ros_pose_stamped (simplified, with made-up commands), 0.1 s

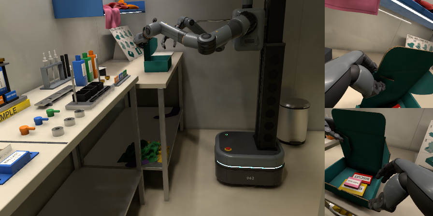R 565 -140 939, -4 52 -85, 100 7 0, 54, tips 17 12 124, 27 82 125, 6 82 125, -16 82 121. L 700 83 987, -1 -82 -57, -100 3 -2, 1, tips 16 -33 123, 24 -50 124, 6 -50 123, -13 -50 120. Base. Camera 263 1885 1187, 17 -93 -33, -98 -17 -5
right_pose: {position: {x: 0.5645, y: -0.1401, z: 0.9393}, orientation: {x: -0.656, y: -0.703, z: -0.186, w: 0.199}}
right_gripper: {position: 0.0537}
right_thumb: {thumb_x: 0.0168, thumb_y: 0.0116, thumb_z: 0.1235}
right_index: {index_x: 0.0267, index_y: 0.0816, index_z: 0.1248}
right_middle: {middle_x: 0.0056, middle_y: 0.0820, middle_z: 0.1245}
right_ring: {ring_x: -0.0158, ring_y: 0.0823, ring_z: 0.1209}
left_pose: {position: {x: 0.6997, y: 0.0828, z: 0.9866}, orientation: {x: 0.615, y: -0.637, z: 0.329, w: 0.328}}
left_gripper: {position: 0.0010}
left_thumb: {thumb_x: 0.0156, thumb_y: -0.0327, thumb_z: 0.1232}
left_index: {index_x: 0.0238, index_y: -0.0504, index_z: 0.1242}
left_middle: {middle_x: 0.0056, middle_y: -0.0501, middle_z: 0.1226}
left_ring: {ring_x: -0.0129, ring_y: -0.0502, ring_z: 0.1204}
base: {forward: 0.0000, left: 0.0000, turn_left: 0.000}

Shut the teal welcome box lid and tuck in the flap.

right_pose: {position: {x: 0.5989, y: -0.1750, z: 0.9549}, orientation: {x: -0.641, y: -0.675, z: -0.253, w: 0.263}}
right_gripper: {position: 0.0538}
right_thumb: {thumb_x: 0.0169, thumb_y: 0.0116, thumb_z: 0.1236}
right_index: {index_x: 0.0269, index_y: 0.0818, index_z: 0.1248}
right_ring: {ring_x: -0.0160, ring_y: 0.0825, ring_z: 0.1209}
left_pose: {position: {x: 0.7003, y: 0.0825, z: 0.9861}, orientation: {x: 0.616, y: -0.637, z: 0.329, w: 0.327}}
left_gripper: {position: 0.0000}
left_thumb: {thumb_x: 0.0175, thumb_y: -0.0567, thumb_z: 0.1142}
left_index: {index_x: 0.0228, index_y: -0.0364, index_z: 0.1182}
left_middle: {middle_x: 0.0056, middle_y: -0.0371, middle_z: 0.1146}
left_ring: {ring_x: -0.0129, ring_y: -0.0477, ring_z: 0.1195}
